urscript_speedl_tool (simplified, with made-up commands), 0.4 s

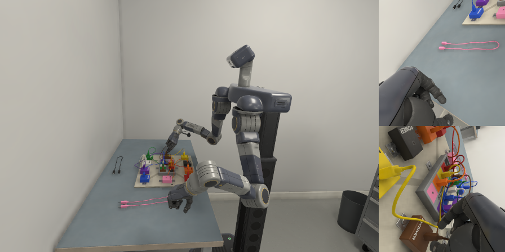R -126 609 1444, -52 85 -9, 11 -4 -99, 11, tips 15 29 124, 15 66 125, 7 44 71, -10 41 61, -21 39 56. L -3 520 669, 6 99 12, 88 0 -48, 9, tips 14 -30 124, 15 -64 125, 6 -44 74, -10 -40 66, -21 -39 60. Base. Camera 1485, 1 27 96, 100 -5 0

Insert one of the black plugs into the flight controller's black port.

right: speedl(in_tool([-0.042, -0.008, -0.106, 0.04, 0.54, -0.02]), a=5)
right: rq_move(227)
right: set_thumb([0.000, 0.000, 0.000])
right: set_index([0.000, 0.000, 0.000])
right: set_middle([-0.001, 0.000, 0.005])
right: set_ring([0.000, 0.000, 0.006])
right: set_little([0.000, 0.001, 0.003])
left: speedl(in_tool([0.000, 0.000, 0.000, 0.00, 0.00, 0.00]), a=5)
left: rq_move(231)
left: set_thumb([0.000, 0.000, 0.000])
left: set_index([0.000, 0.000, 0.000])
left: set_middle([0.000, 0.000, 0.000])
left: set_ring([0.000, 0.000, 0.000])
left: set_little([0.000, 0.000, 0.000])
set_base([0.000, 0.000, 0.000])
